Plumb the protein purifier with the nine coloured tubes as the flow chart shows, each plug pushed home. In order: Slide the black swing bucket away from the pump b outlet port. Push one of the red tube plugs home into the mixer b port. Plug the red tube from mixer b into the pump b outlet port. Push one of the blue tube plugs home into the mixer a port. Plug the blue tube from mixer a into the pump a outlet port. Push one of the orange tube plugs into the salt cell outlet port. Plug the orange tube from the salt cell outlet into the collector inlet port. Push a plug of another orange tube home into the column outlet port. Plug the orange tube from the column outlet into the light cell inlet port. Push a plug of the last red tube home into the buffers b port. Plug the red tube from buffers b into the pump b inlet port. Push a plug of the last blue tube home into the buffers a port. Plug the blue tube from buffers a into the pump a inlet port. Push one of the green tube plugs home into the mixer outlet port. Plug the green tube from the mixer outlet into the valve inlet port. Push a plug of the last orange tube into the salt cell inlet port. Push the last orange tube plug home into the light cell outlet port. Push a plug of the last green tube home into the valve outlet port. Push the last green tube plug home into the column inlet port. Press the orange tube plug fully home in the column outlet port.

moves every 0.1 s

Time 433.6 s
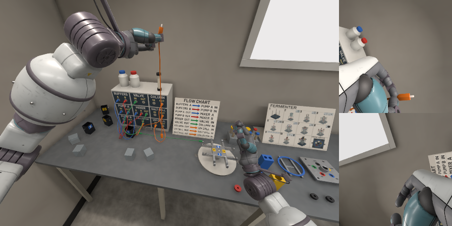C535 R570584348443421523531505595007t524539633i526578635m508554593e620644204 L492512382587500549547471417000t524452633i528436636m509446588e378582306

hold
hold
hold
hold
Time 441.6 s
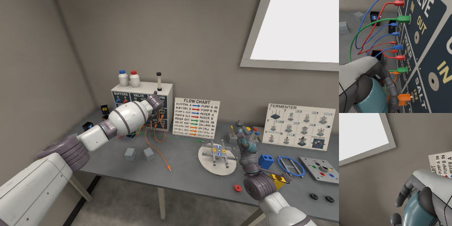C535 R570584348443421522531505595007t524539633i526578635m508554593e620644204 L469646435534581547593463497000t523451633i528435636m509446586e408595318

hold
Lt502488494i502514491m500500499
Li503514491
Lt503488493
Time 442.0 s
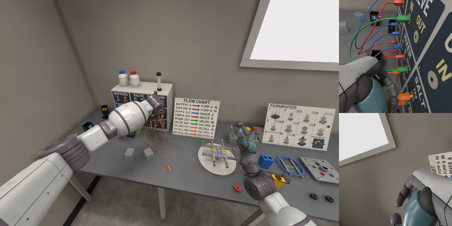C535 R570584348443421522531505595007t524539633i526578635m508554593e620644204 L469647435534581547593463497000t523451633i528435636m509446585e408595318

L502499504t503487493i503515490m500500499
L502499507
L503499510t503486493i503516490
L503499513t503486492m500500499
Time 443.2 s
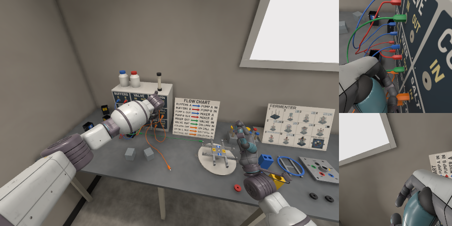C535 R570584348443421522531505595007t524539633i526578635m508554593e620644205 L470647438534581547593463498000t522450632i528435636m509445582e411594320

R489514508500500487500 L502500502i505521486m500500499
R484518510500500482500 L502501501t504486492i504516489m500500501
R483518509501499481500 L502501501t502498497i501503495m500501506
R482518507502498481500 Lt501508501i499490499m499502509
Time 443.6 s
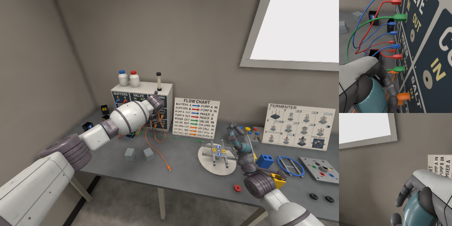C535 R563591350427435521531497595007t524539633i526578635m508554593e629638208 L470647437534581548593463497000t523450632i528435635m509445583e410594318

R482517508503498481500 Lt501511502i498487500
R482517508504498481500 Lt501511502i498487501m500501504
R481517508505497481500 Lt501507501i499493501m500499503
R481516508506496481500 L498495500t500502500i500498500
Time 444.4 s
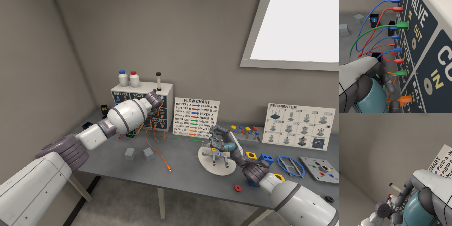C535 R545608356402480507513469594007t524539633i526578635m508554593e646622229 L468642434534581547593463497007t524461633i526422635m508446592e406594317

R482515508508493483500e511481532 L485473466500506499500
R481516507508493483500e510480533 L485472461499510499500
R482515507508492483500e509479533 L486471460499515499500
R483518506507492483500 L488478460498518500500
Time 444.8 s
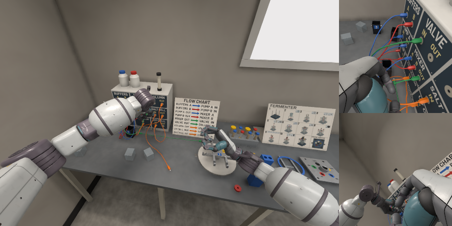C535 R537616359400504495494457590007t524539633i526578635m508554593e649615243 L462630419541581542591462485006t524461633i526422635m508446592e388592309

R484516507508491484500 L489479462499518500500
R484515507508491485500 L488481465500519500500
R484516506508490485500 L485486467500519500500
R483517505508490485500 L482487471500519501500
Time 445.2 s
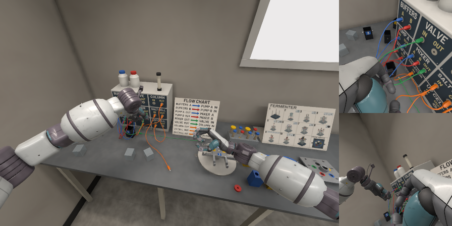C535 R531623360404524486476451584007t524539633i526578635m508554593e650608257 L458624405549581532586463464006t524461633i526422635m508446592e371588298

R484516505508489485500 L480487473501519501500
R484517505508489485500 L479490474501518502500
R484516505508489486500 L479492476502518502500
R482516504507488486500 L479493477502518502500
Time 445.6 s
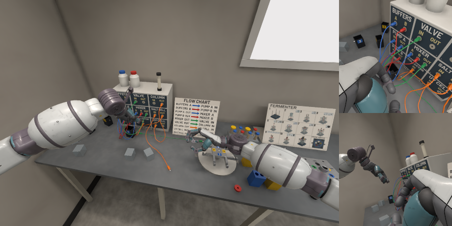C535 R525632362414545475453449572007t524539633i526578635m508554593e647604270 L450619393553583520574466442006t524461633i526422635m508446592e358583286

R482516504507488486500 L479493478502518503500
R483515505508487487500 L479492479503518503500
R483516504507487487500 L479493480503518503500
R482515503507487487500 L481494482502516503500
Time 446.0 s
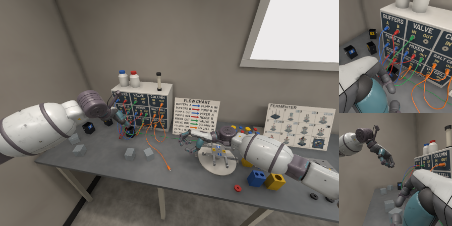C535 R517641363432565466429454553007t524539633i526578635m508554593e641601283 L440616382552585508556473421006t524461633i526422635m508446592e347577273

R481515502507487487500 L483495485502514503500
R482515503507487488500 L489497490502509502500
R482515503507486488500
R483515503508486488500 L500500500500501500500
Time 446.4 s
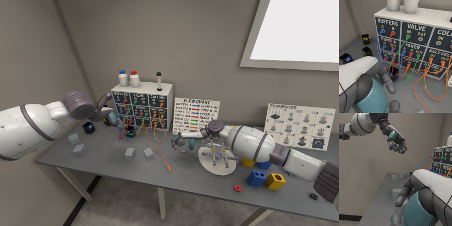C535 R510648364452579462413463533007t524539633i526578635m508554593e632599296 L435614377550587503545477414006t524461633i526422635m508446592e343574266

R483515502507486488500
R483515502507486488500
R483515502507486488500
R484516502508486488500
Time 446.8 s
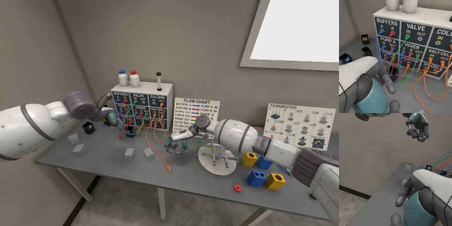C535 R503656365474589464403476511007t524539633i526578635m508554593e621596308 L435614377550587502545477414006t524461633i526422635m508446592e343574266

R484518502508486488500
R484521502507486489500
R484526503507486489500
R487529502507488491500
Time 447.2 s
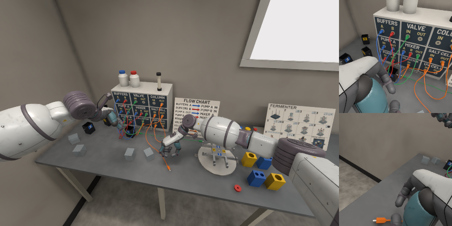C535 R498664366493595470401490491007t524539633i526578635m508554593e608595318 L435614377550587502545477414006t524461633i526422635m508446592e343574266

R490529501505491494500
R494527499503494496500
R497522499502497498500
R500512500
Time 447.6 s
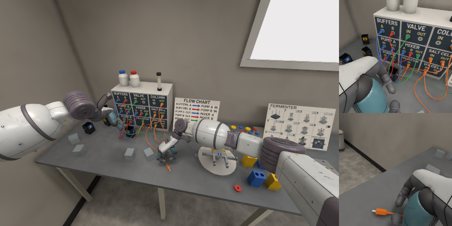C535 R495677366505597476402500479007t524539633i526578635m508554593e600598320 L435614377550587502545476414006t524461633i526422635m508446592e343574266

R500505500
hold
hold
hold
hold
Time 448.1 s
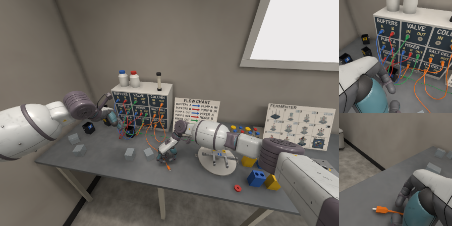C535 R495679366505597476402500479007t524539633i526578635m508554593e600598320 L435614377550586503545476414006t524461633i526422635m508446592e343574266

R500505493500499500500
R500511488
R501514490
R501513497
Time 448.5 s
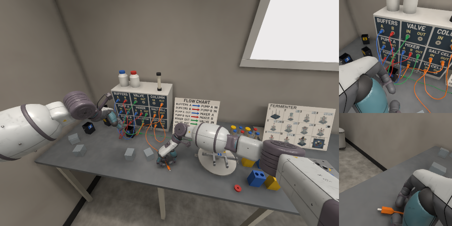C535 R495682363505597476402500478007t524539633i526578635m508554593e600600319 L435614377550586502545476414006t524461633i526422635m508446592e343574266

R500510500
R500507500
R500505500i500498500
Rt500503500i501495500
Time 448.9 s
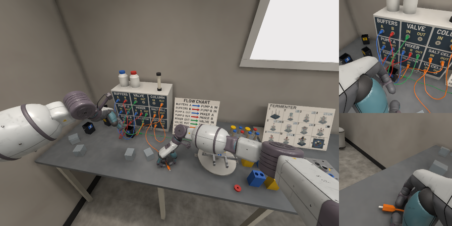C535 R495684364505597476402499478006t525539633i526577635m508554593e600601319 L435614377550586503545477414006t524461633i526422635m508446592e343574267

hold
Ri500496501
Rt499503501i500496501
Ri500496501
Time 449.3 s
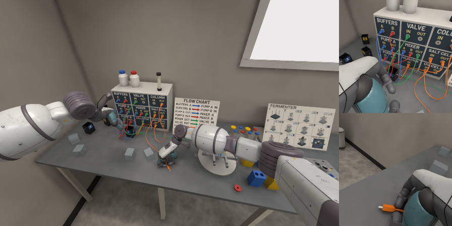C535 R495684363505597476402499478002t525542632i527573635m508554593e600601319 L435614377550586502545476414006t524461633i526422635m508446592e343575266

Rt499503501i500496501
Rt499503501i500495501
Rt500503501i501495500
Rt500503501i501495500
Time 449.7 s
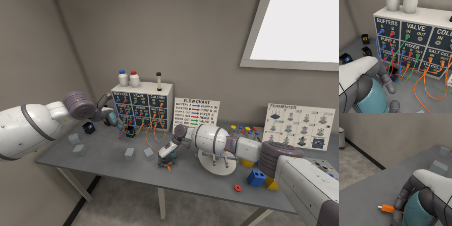C535 R495684363505597476402499478000t524545633i527568636m508554593e600601319 L435614377550586503545477414006t524461633i526422635m508446592e343575267

Rt500503500i501495499
Rt499503501
Rt500503499i501496498m500500499
Rt501513494i502487492m500500496
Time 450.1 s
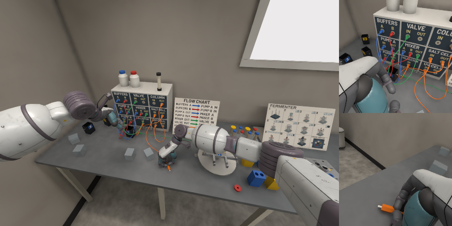C535 R495684364505597476402499478000t525546633i528565636m508554593e600601319 L435614377550586503545477414006t524461633i526422635m508446592e343574267

Rt503521488i504480486
Rt503523487i504478484m500500496
R499502499t503522488m500500496
R500499500m500500496
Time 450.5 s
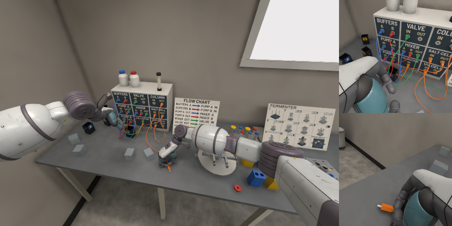C535 R495685363505597476402500478000t524549631i529562634m508554588e600601319 L435614377550586503545477414006t524461633i526422635m508446592e343574266

R500494500m500500496
R500486500i504480486m500500496
R500480500t503517491i504483489m500500496
R500476500t502513494i503486492m500500496
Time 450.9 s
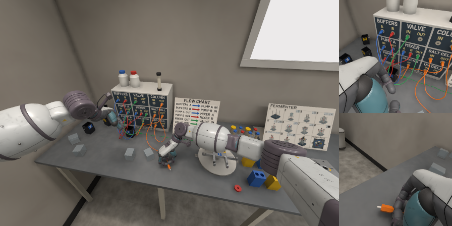C535 R495679363505597476402500478000t524549632i528563635m508555583e601599319 L435614377550586503545477414006t524461633i526422635m508446592e343574266

R500475500t502510496i502490494m500500496
R500483500
Rt502509496i502491494m500501498
Rt501507498i501493496m500501500
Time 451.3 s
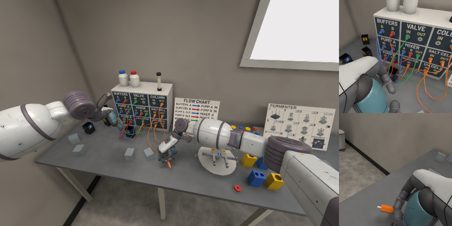C535 R495672363505597476402500478000t524548632i528563635m509555579e603596320 L435614377550586503545476414006t524461633i526422635m508446592e343574266

Rt501504499i501496497m500500503
R500498500500499500500t501503499i501496498m500499505
R500489500502498501500m500499506
R501479500505496501500
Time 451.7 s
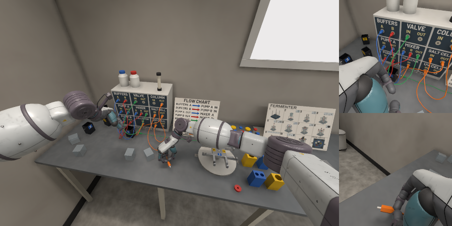C535 R495671363505597477403499477000t523547633i528564636m509554583e604595320 L435614377550586503545476414006t524461633i526422635m508446592e343574266

R503479501508492502500m500500503
R505485501511489504500m500500502
R507490500513488504500
R509490502513488504500m500500501
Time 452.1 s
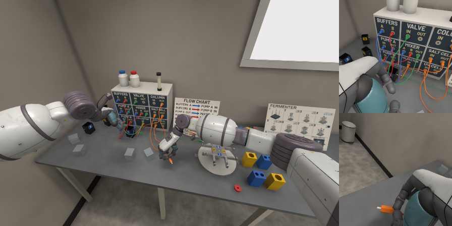C535 R497664364502600494407500463000t523547633i528564636m509554586e609591319 L435614377550586502545476414006t524461633i526422635m508446592e343574266

R511490503513488504500
R511490504513487503500
R512490504513487503500
R513491505513487503500
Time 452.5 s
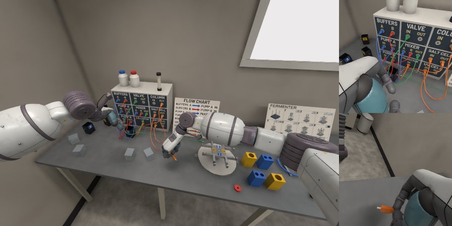C535 R501659367496599514415504447000t523547633i528564636m509554587e615589316 L435614377550586503545477414006t524461633i526422635m508446592e343574266

R514492506513488502500
R513491507513488502500 L500500500
R513492509513488502500
R512494511513487502500
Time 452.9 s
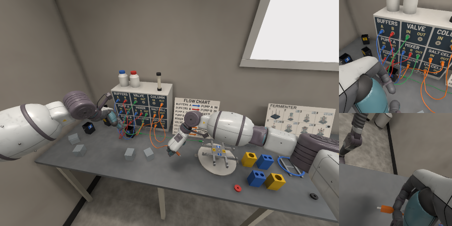C535 R506656370490595529424512436000t523547633i528564636m509554587e621586313 L435614377550586503545477414006t524461633i526422635m508446592e343574266

R511495514514487501500
R509495515514487501500
R508496516513487500500
R508498517513488500500
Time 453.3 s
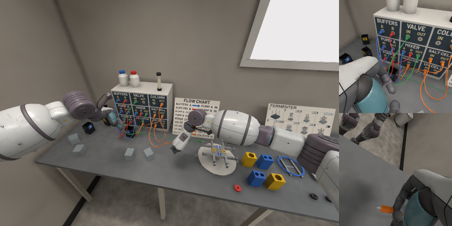C535 R511653377479586547440526425000t523547633i528564636m509554587e624585311 L435614377550586503545477414006t524461633i526422635m508446592e343574266

R506498519514488500500
R505499520514487500500
R504500520513487499500
R504501521513488499500
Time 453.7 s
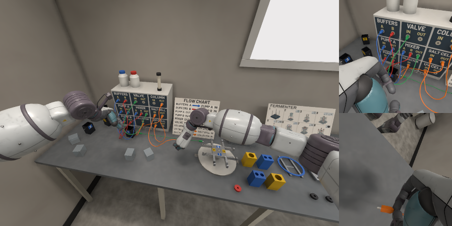C535 R512652386469575558454542422000t523547633i528564636m509554587e625585311 L435614377550586503545477414006t524461633i526422635m508446592e343574266

R502502522514488499500
R501502522514487498500
R501503522514487497500
R500503523513487497500m500500501
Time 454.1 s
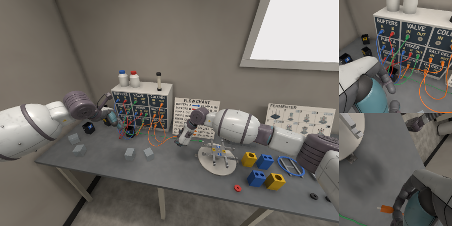C535 R512652396459564565470558424000t523547633i528564636m509554587e624585311 L435614377550587503545477414006t524461633i526422635m508446592e343574266

R498505523513488497500
R496506523513488497500
R494508522513487496500m500500501
R492509522513487496500
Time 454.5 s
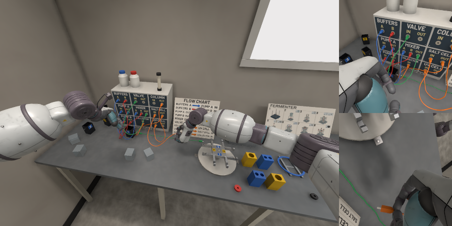C535 R511654405450554567485571431000t523547633i528564636m509554588e620587314 L435614377550587503545477414006t524461633i526422635m508446592e343574266

R489511521513488495500
R487513519513488495500
R485514516513487494500
R484515514512487494500
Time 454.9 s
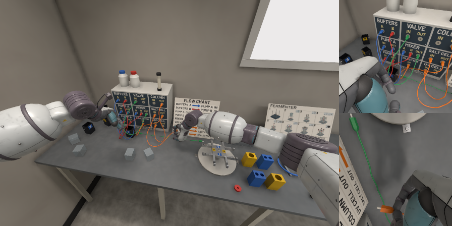C535 R505660414439544566504585447000t523547633i528564636m509554588e613589317 L435614377550587503545477414006t524461633i526422635m508446592e343574266

R482515514512488494500e482503510
R481515514512488493500
R480513514512488492500
R479513514511488492500
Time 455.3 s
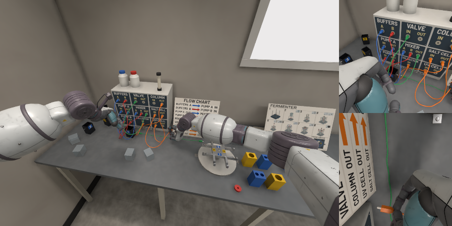C535 R496665420431539561521591465000t523547633i528564636m509554588e605591321 L435614377550587503545477414006t524461633i526422635m508446592e343574266

R476511513510488492500
R475509512508490493500
R475506511505494496500
R478505509
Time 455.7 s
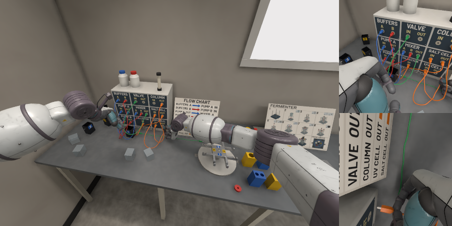C535 R486669426426539555534592480000t523547633i528564636m509554588e594592326 L435614377550587503545477414006t524461633i526422635m508446592e343574266

R482503507
R487501505
R493500503
hold
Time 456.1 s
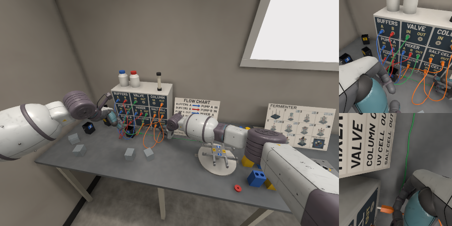C535 R480670428426539555534592480000t523547633i528564636m509554588e587593328 L435614377550587503545477414006t524461633i526422635m508446592e343574266

R500500500m500500499
hold
R500501500
R499503503
R499504506
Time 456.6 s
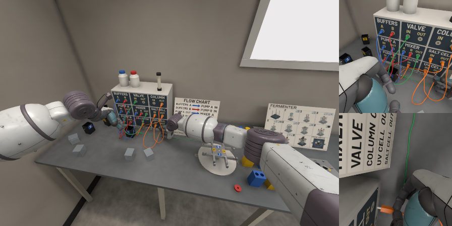C535 R480671428426539555534592480000t523547633i528564636m509554587e586593328 L435614377550586503545477414006t524461633i526422635m508446592e343574266

R500502506
R501501505
R501500504
R501499504
